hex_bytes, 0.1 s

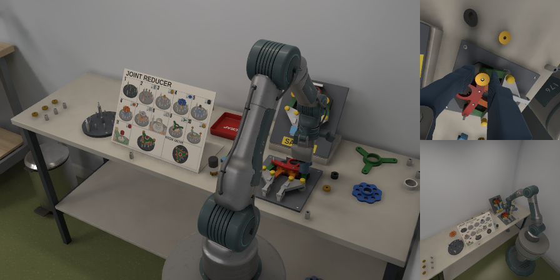R 275 1001 1182, -4 100 -9, -38 -10 -92, 32. Base. Camera 1911, -3 59 81, 100 5 0

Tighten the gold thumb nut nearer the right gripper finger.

82A7FC8017FD84156AA64800800800
